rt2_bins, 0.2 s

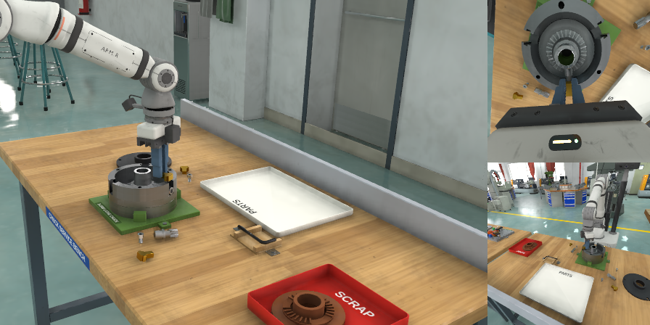R 558 39 110, 0 0 -100, 83 56 0, 11. Camera 98 -1075 580, 49 80 -35, 86 -51 4

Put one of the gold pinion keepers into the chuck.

0 128 128 126 128 128 129 255
